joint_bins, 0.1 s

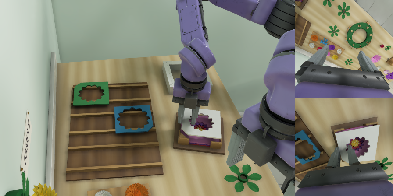R joints 111 72 63 131 -61 -97 37, 384 -251 56, 0 0 -100, -76 65 0, 26. L joints 144 6 36 64 9 -106 62, 561 107 314, 0 0 -100, 0 100 0, 94. Torso joints 675. Base. Camera 890 269 747, -43 -62 -66, -84 55 4

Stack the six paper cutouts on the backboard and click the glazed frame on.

127 128 128 128 127 129 128 64 128 128 128 128 128 128 128 255 128 128 128 128
